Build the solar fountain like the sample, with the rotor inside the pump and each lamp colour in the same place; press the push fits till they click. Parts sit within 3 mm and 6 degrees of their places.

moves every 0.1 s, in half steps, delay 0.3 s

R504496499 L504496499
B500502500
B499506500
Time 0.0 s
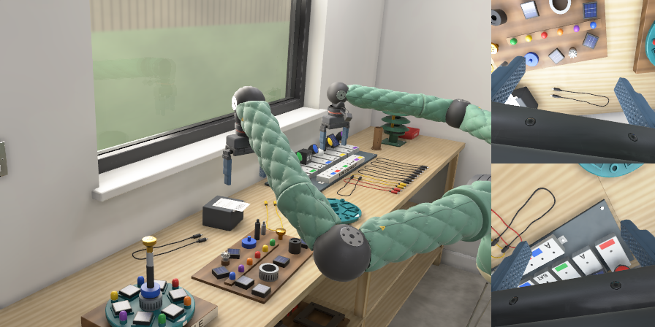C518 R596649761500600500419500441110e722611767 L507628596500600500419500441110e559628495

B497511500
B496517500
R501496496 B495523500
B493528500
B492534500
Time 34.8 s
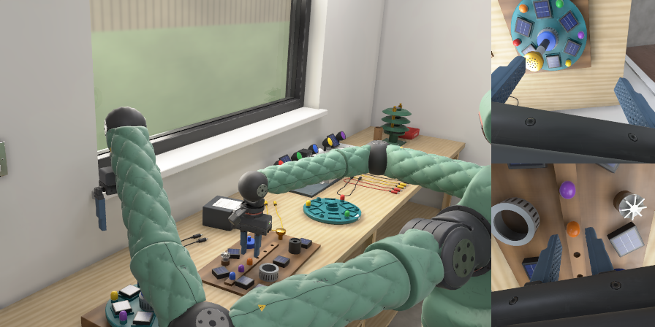C518 R513689604500600500408500540030e620630672 L442628520500600500419500441110e494627420

R502524501
R504510499
R504502499
hold
R502498501500500500470
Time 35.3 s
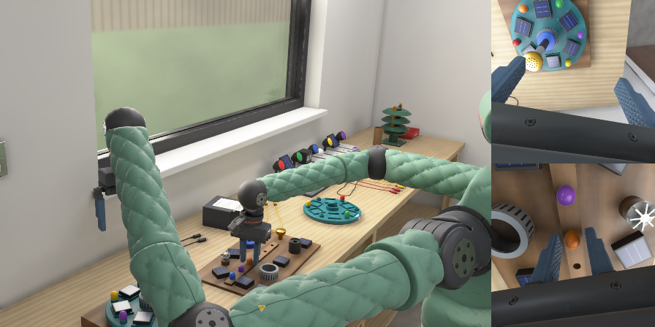C518 R512697604500600500408500540030e620634671 L442628520500600500419500441110e494627420

hold
hold
hold
hold
hold
R504492499
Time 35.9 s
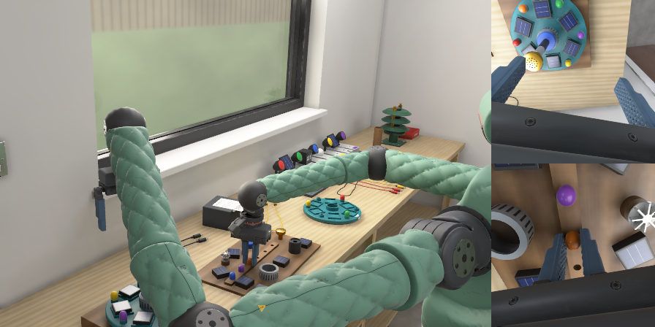C518 R512697604500600500408500540017e620635671 L442628520500600500419500441110e494627420

R504470499
R507444504e498476499
R526428526e517466515
R547430548e539468531
R564444569e562478546
R574458578e570484548
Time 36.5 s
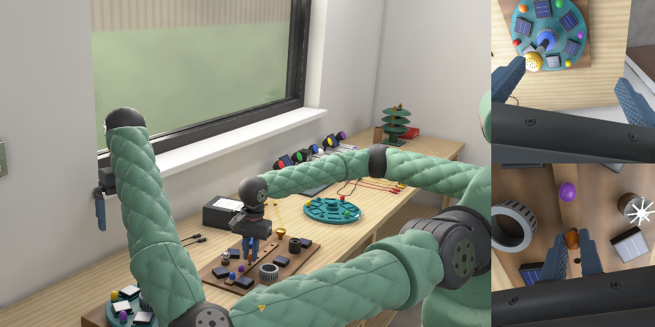C518 R513692605500600500408500540016e621632672 L442628520500600500419500441110e494627420

R577470583e578490550
R576474580e577494543
R578482581e584500543
R580486581e585500539
R579488583e584502535
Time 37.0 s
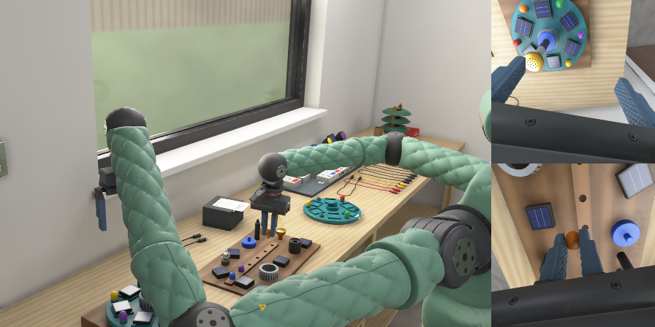C518 R528679621499600500408499540016e639625684 L442628521500600500419500441110e494627420

R579492583e585500531
R578494581
R579494583
R578494581
R579498583e586506519
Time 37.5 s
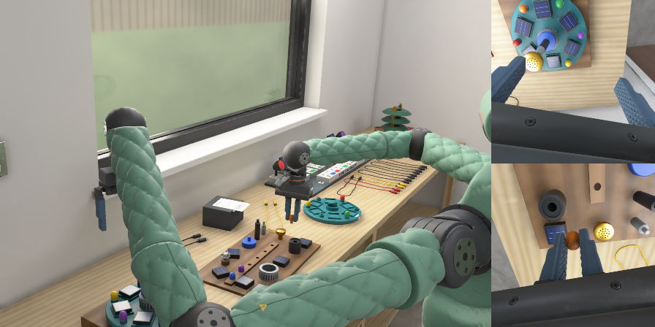C518 R548676642499600500408499540016e663623695 L442628520500600500419500441110e494628420

R579500583e586502512
R579500583e586504511
R578506581e581512507
R579504583e581508505
R579506583e581506501
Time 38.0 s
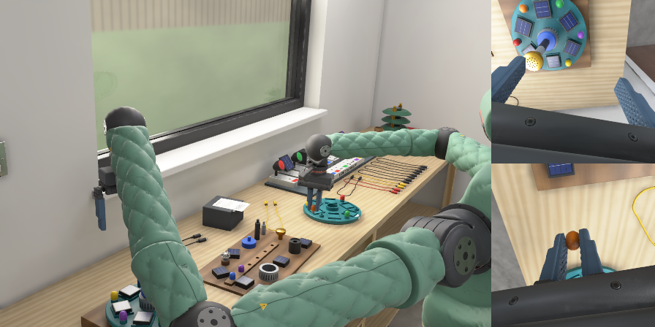C518 R568676664499600500408499540016e689623701 L442627520500600500419500441110e494627419

R579508583e577506498
R576508580e569506496
R576512580e570506494
R578514581
R576518580
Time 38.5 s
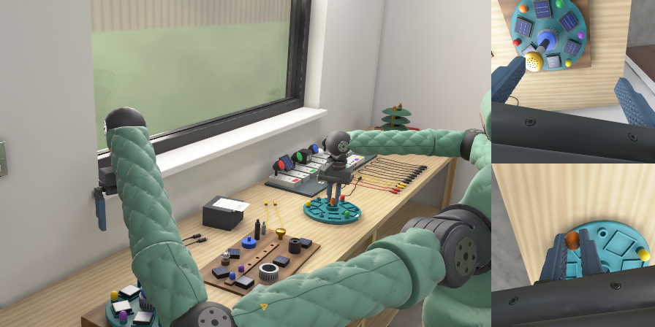C518 R587678685500600500408500540017e713625701 L442628520500600500419500441110e494628419

R576522580
R571528575
R555532558e537510491
R536530536
R518518517
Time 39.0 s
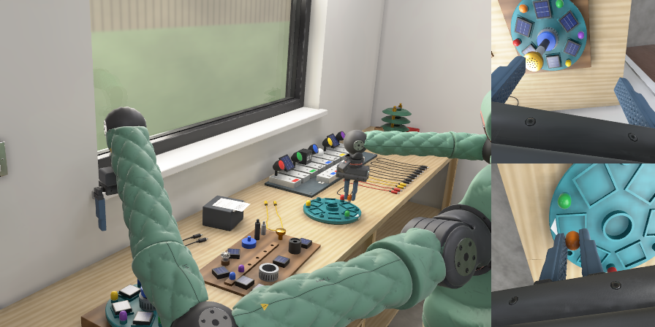C518 R607683706500600500408500540017e733627699 L442628520500600500419500441110e494628420

hold
hold
hold
R502506499
R502514499501500498500
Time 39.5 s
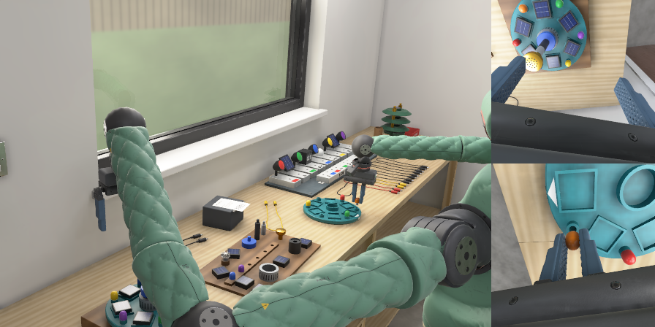C518 R615689715500600500408500540017e740629697 L442628520500600500419500441110e494628419

R502518499
R502514501
R504516501
R504516499
R502516499
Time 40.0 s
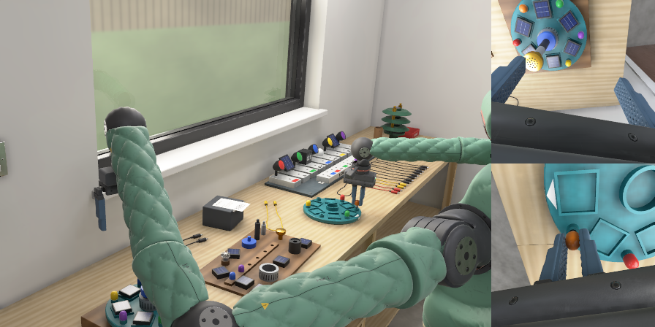C518 R615692715501600500408501540017e740630697 L442628520500600500419500441110e494628420

R502510501
hold
hold
R502496499
R502496499500500500511
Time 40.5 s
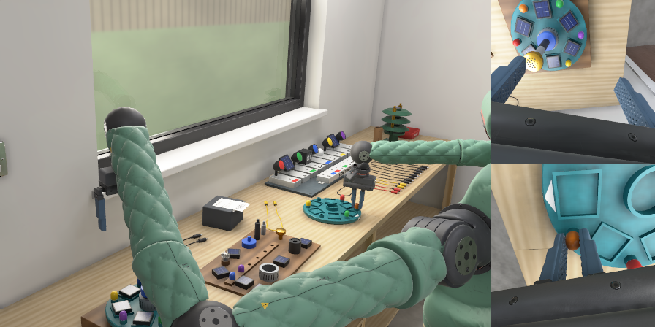C518 R615695715501600500408501540017e740631697 L442628520500600500419500441110e494628419

hold
hold
hold
R502492499
R501468498
R494442490502500501503
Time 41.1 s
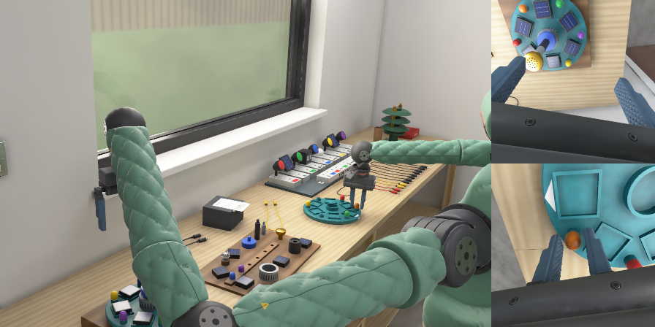C518 R615695715501600500408501540028e740631697 L442628520500600500419500441110e494628419

R472430466e464474509 Le497486505
R448436439500500500500e444474514
R430450419
R426464414
R424474411
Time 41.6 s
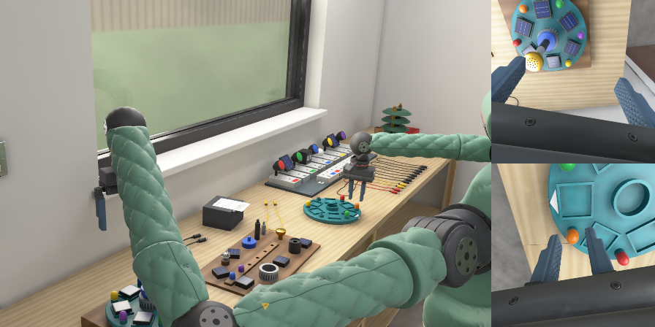C518 R611684710500600501408500540031e738628697 L442627520500600500419500441110e494628419

R426480412e408494511
R424486411e404494510
R423488409e399496506 Le498484501
R423492409e396502503
R423494409e395502499 Le495486503
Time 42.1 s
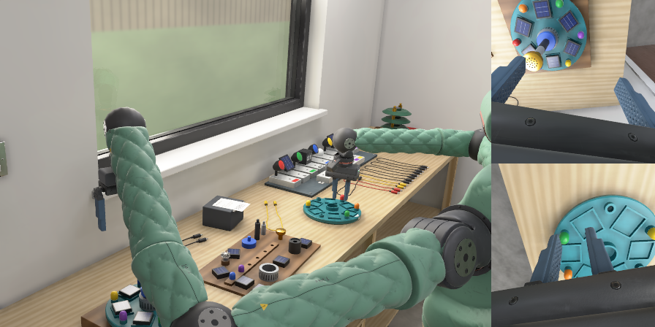C518 R591676688501600501408500540031e719625701 L442628520500600500419500441110e494628420

R423494409e390502493
R425498410e395506491
R424496411499500502500e394504486
R424498411e391504481
R423500409e386504476 Le496486501
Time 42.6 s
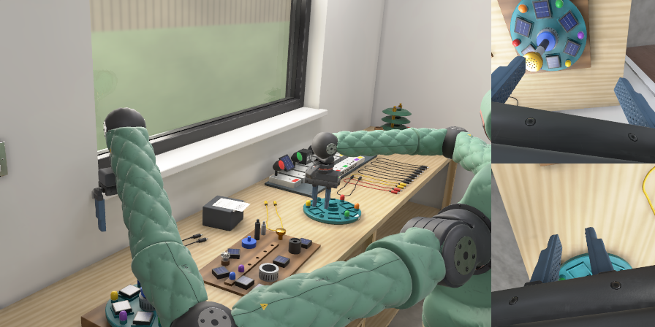C518 R570675665501600501408501540031e694623701 L442628520500600500419500441110e494628419

R423504409e384506469
R421504409e387510466
R422504411e387506459
R424506411
R427510410
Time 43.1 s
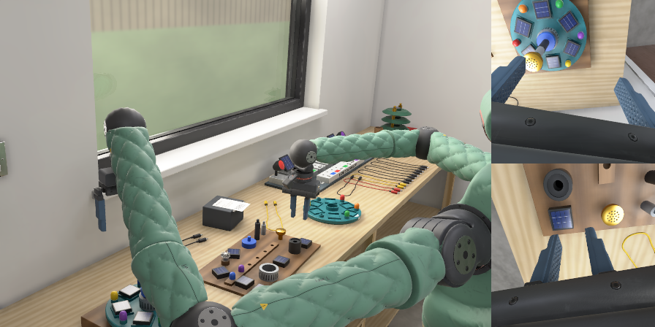C518 R550676642501600501408500540031e667623696 L442628520500600500419500441110e494627419

R425510410
R423512409e394512441
R424514411499500502500e395510435
R426518412e400514432
R426524412e403524429 Le497490503
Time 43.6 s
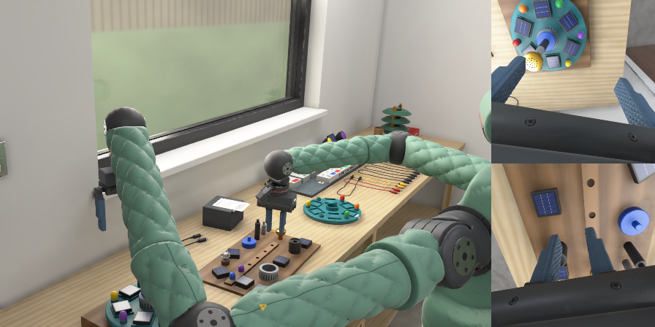C518 R529679619501600501408500540031e640625685 L442628520500600500419500441110e494627419

R429528417e410526426
R445530436e430528438
R466532458e454522457
R487522480e474520474
hold
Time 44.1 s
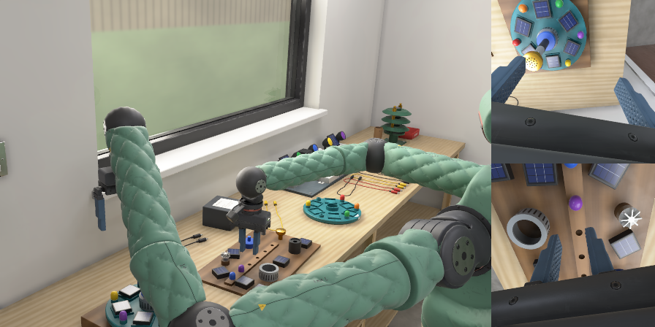C518 R510685597501600500408500540031e617627669 L442627520500600500419500441110e494627419

hold
R502496501
R502500501
R500516500
R502532501
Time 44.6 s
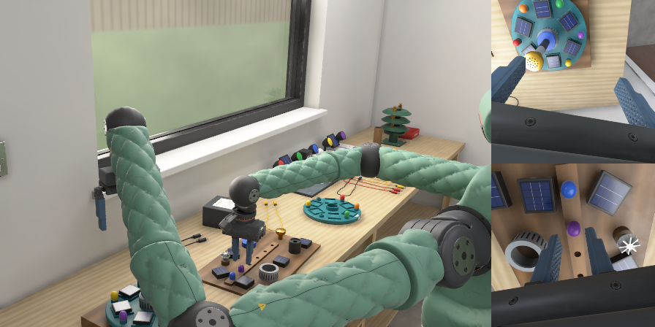C518 R507689593500600500408500540031e612630664 L442627520500600500419500441110e494627419

R502534499498500501500
R502526499
R502512499500500500500
hold
R502496501
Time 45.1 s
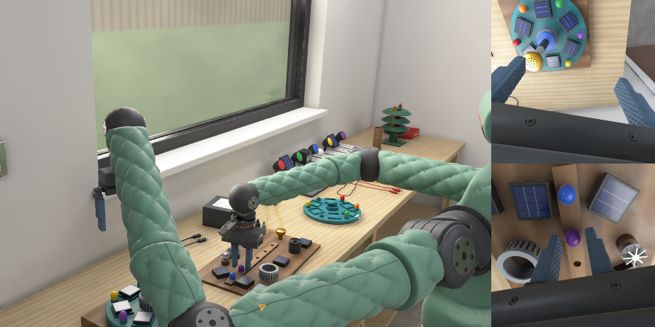C518 R506695593500600499408500540031e612633664 L442628520500600500419500441110e494627419

hold
R504498501500500500470
hold
hold
R502496499
hold
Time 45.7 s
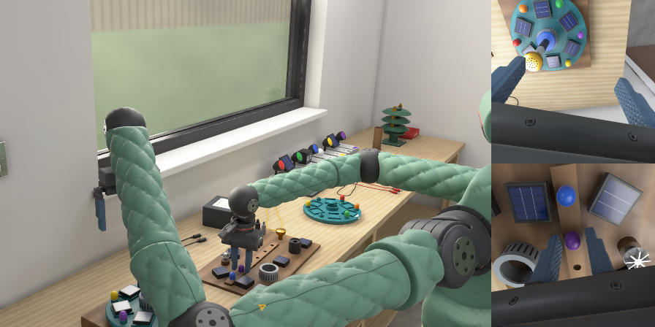C518 R506697593500600500408500540031e612635664 L442628520500600500419500441110e494627419

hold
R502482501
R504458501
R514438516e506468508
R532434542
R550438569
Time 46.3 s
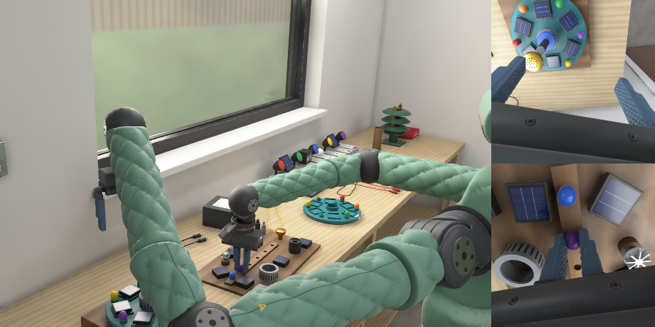C518 R506696593500600500408500540016e612634664 L442628520500600500419500441110e494627419

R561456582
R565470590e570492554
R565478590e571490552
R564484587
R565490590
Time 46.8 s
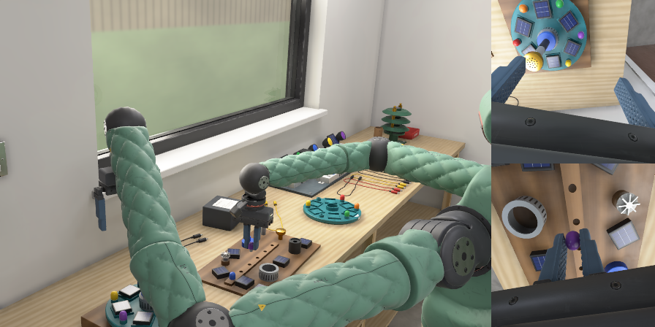C518 R515682605500600500408500540018e622627673 L442628520500600500419500441110e494627420

R567490590
R567494590e575502539
R565496590e576500535
R566498592e576500533
R566502588
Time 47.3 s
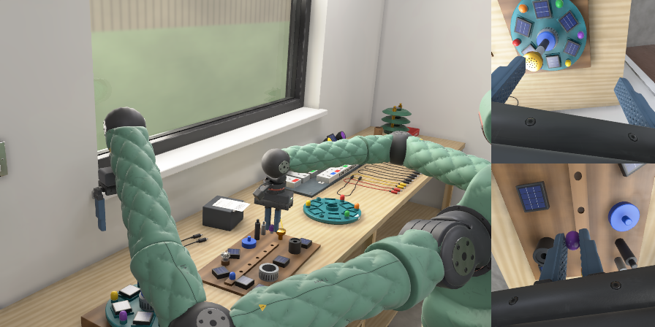C518 R529679626500600500408500540017e644625687 L442628520500600500419500441110e494627419

R563502589
R563502589
R567504590e575504520
R566506588
R567506590
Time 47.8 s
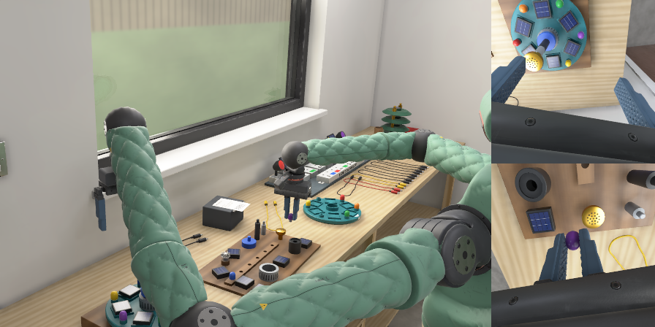C518 R547679652500600500408500540017e667625696 L442628520500600500419500441110e494627419

R565508590
R565512592e568506510
R563516589502500501500
R564518587
R555522573
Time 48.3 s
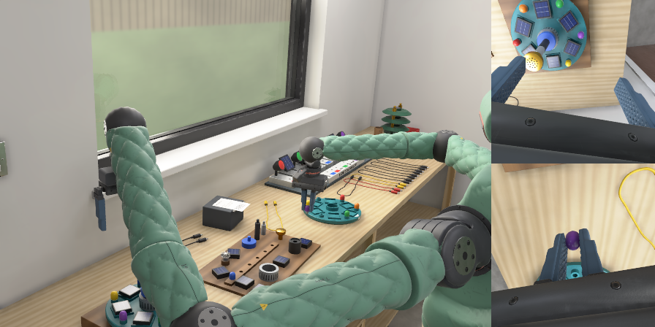C518 R564682675500600500408500540017e689627701 L442628520500600500419500441110e494627419

R541526554
R523520531
R509508513
R504500501
hold
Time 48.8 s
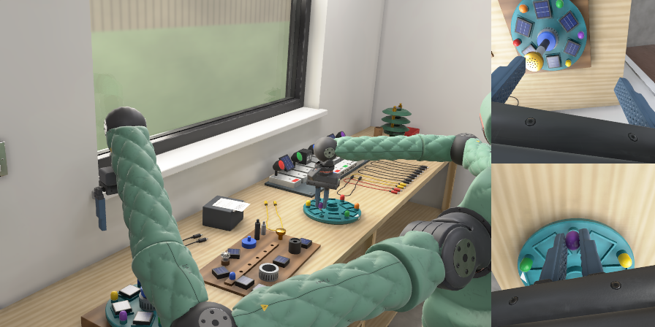C518 R578688696500600500408500540017e705629702 L442627520500600500419500441110e494628419

hold
hold
R504506501e490502499
R502514501e484500500
R502516499e484504500
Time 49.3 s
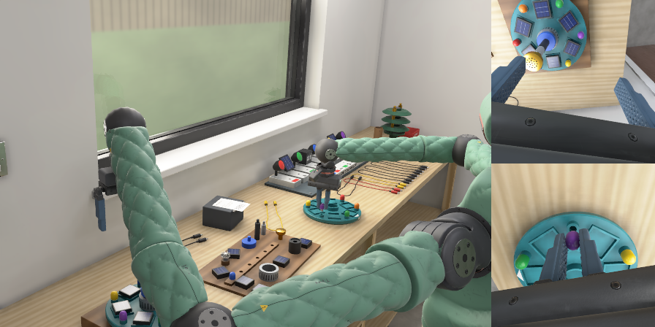C518 R579689697500600500408500540017e706630702 L442628520500600500419500441110e494628420

R502516499e484512500
R502510501500500500500e488516499
R504514499e488516499
R504514499
hold
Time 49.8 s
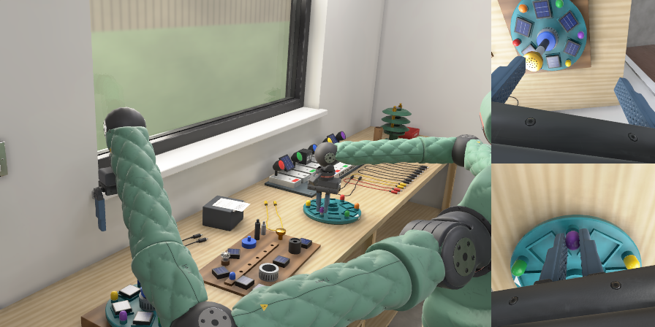C518 R579692697500600500408500540017e706630701 L442628520500600500419500441110e494628419

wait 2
R502508501
R502516501
R502520501
R502524501
hold
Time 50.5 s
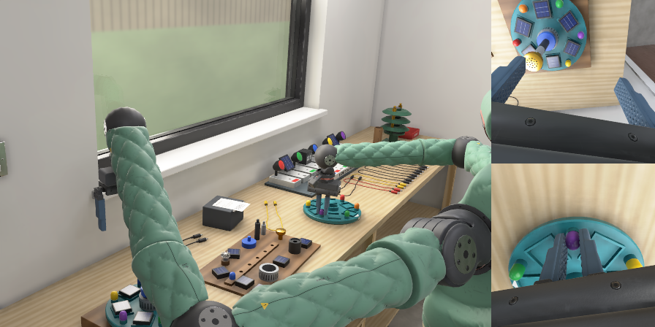C518 R579694697500600500408500540017e706632701 L442628520500600500419500441110e494627419

hold
R502514501
R502504499
R502500499
R502498499500500500511
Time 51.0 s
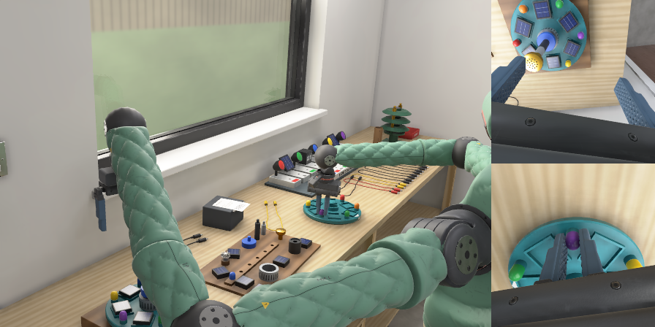C518 R579695697500600500408500540017e705632701 L442628520500600500419500441110e494627419

hold
hold
hold
R504492499
R502470499
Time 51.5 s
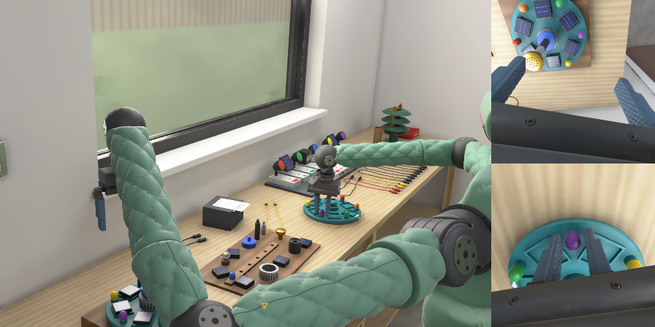C518 R579695697500600500408500540028e706632701 L442628520500600500419500441110e494627419

R498448493500498500500e487478501
R481434470500490500500e467470501 Le497486503
R464436443500480500503e442474499
R449450420500472500500e426480499
R440462414500470500500
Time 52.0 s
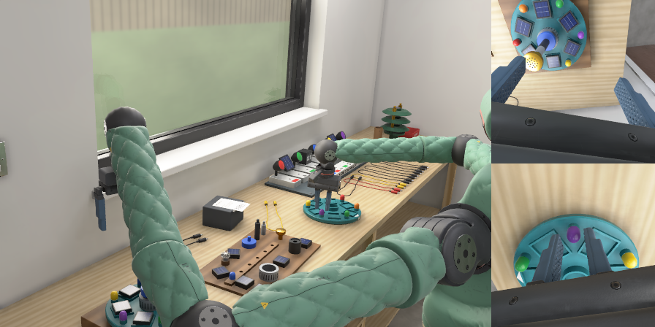C518 R579688696500600500408500539028e705630701 L442627520500600500419500441110e495627419

R439474409500470500500
R440482407500470500500
R440488405500470500500
R442492408499472502500e409500484
R440494407499470502500e406498479 Le498486501
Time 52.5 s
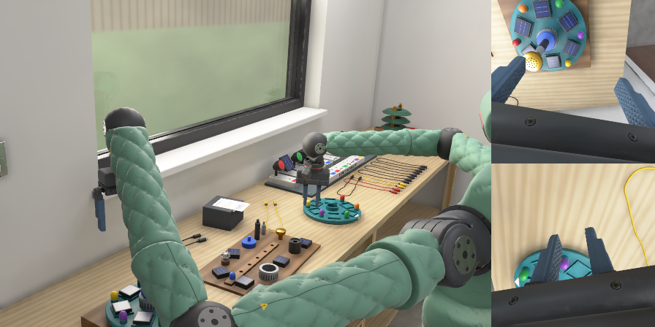C518 R564678676501600500401501516031e690624701 L442628520500600500419500441110e494627419

R440494407500470500500e405502477
R442498408500470500500e404506472 Le497492503
R439498409499470502500e407506469
R440502407499470502500e404508464
R438500407500470500500e401508459
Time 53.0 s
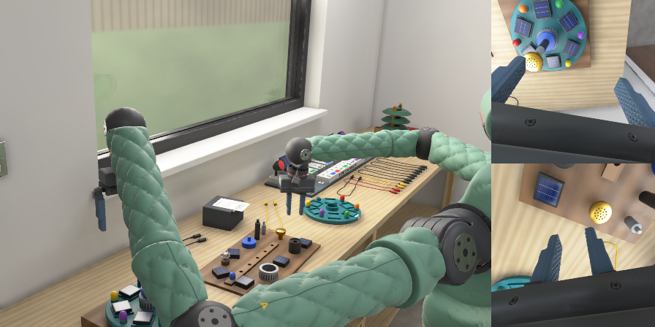C518 R548677652501600501401501489031e668623696 L442628520500600500419500441110e495627419

R440502407500472500500e402508455
R442504408500472500500e405510452
R440506407500470500500e406512448
R440508407499470502500e405512444
R440508407499470502500e408510440
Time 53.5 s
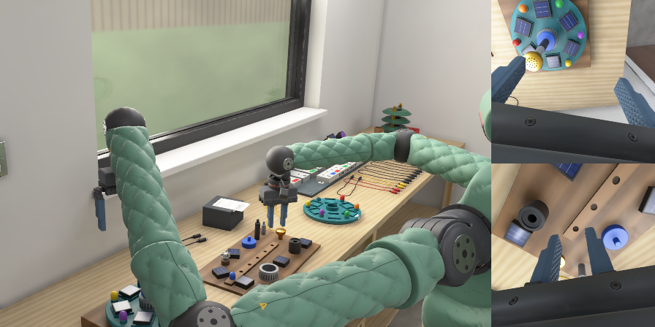C518 R533678631500600501406501466031e646623688 L442628520500600500419500441110e494627419

R442510408499470502500e413510438
R440512407500470500500
R440516407500470500500
R441522410499470502500
R444524415499472502500
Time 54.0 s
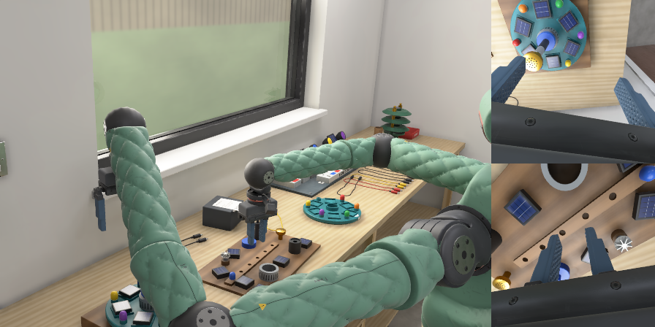C518 R515681605500600501420501440031e624625675 L442628520500600500419500441110e494627419

R457528435499478502500e442518439
R474526458499486502500
R491516481
hold
R502496501500500500500
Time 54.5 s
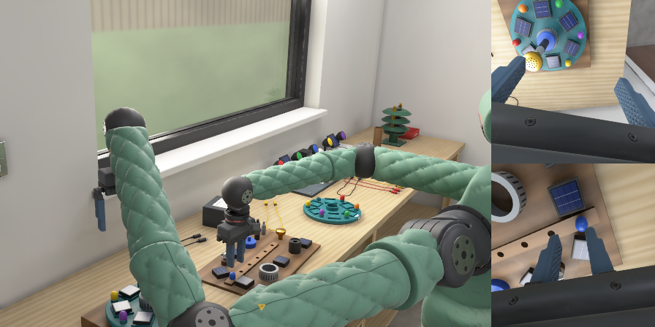C518 R501688584500600501436501423031e606628658 L442628520500600500419500441110e494626419

R502496501
hold
R502500501
R502516501
R502532501
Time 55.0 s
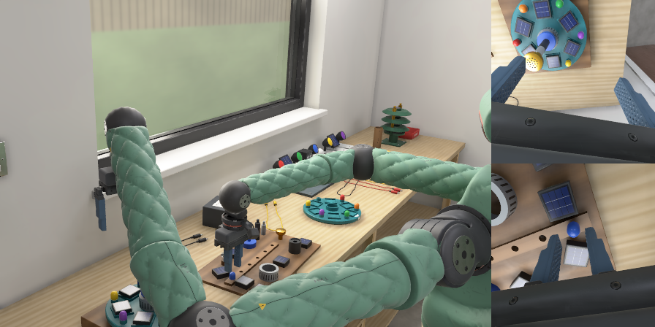C518 R500689583500600500437500422031e604629656 L442628520500600500419500441110e494626419

R502536499
R502526499
R502512499
hold
hold
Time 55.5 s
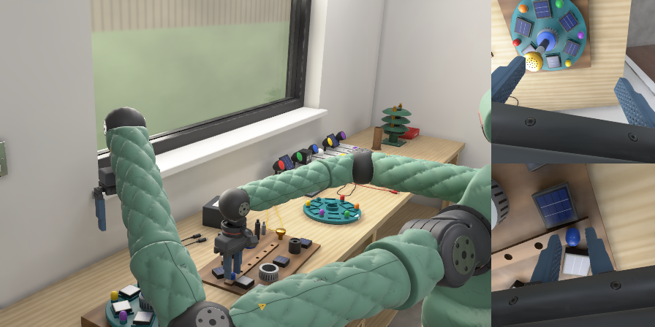C518 R500696583500600500437500422031e604633656 L442628520500600500419500441110e494626419

R504496499498500501470
hold
R502498501500500500500
hold
R502482501
R504458501
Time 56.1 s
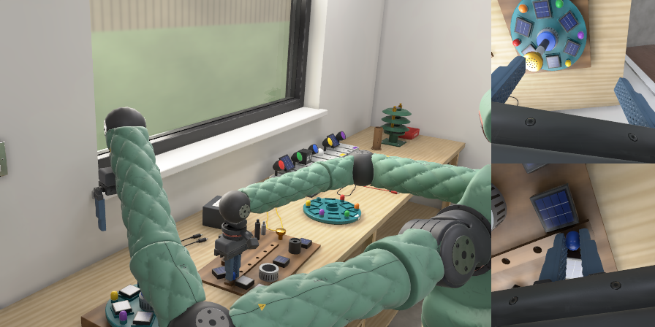C518 R500697583500600499437499422016e604634656 L442628520500600500419500441110e494626419

R512434518
R527426545e522462527
R541430571
R550446586
R552464592
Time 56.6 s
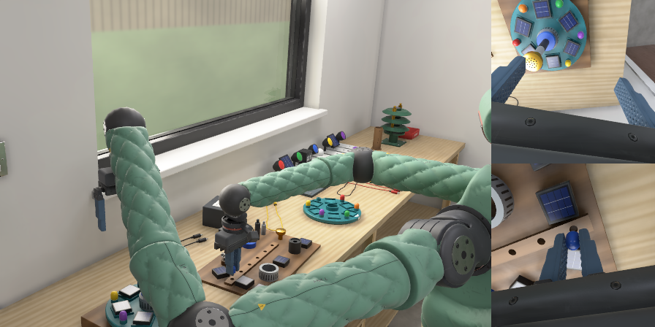C518 R500692583500600500437500422016e605631657 L442628520500600500419500441110e494626419

R551474596e559494551
R554478599e567490553
R556480600
R556486600
R556488602
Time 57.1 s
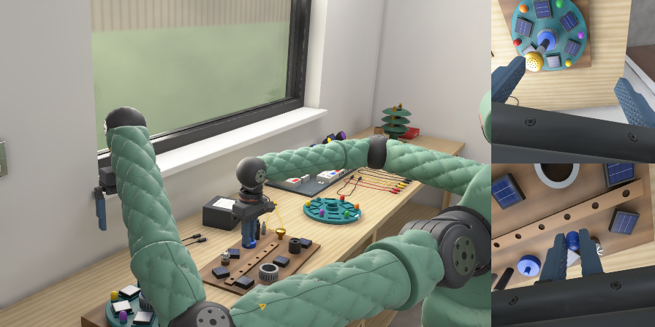C518 R512678605500600500437500422016e620624672 L442628520500600500419500441110e494627419

R556490602
R555492597e569498537
R555494597
R555494597
R554498599
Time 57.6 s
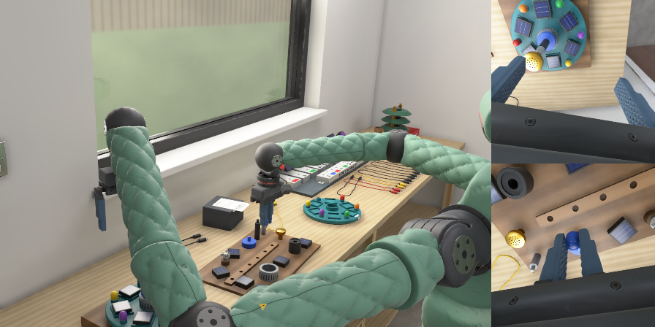C518 R526675631500600500437500422016e641623685 L442628520500600500419500441110e494627419

R556498602e564506525
R554500599e561502520
R554500599e559504520
R556506600e557514517
R554500601e556504515 Le497484503
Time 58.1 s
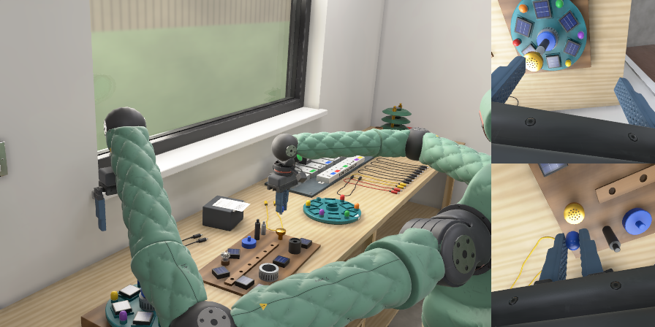C518 R539675657500600500437500422016e661623694 L442628520500600500419500441110e495627419

R555508597
R555504597
R555506597
R556508600e545508508
R554510599e542506505
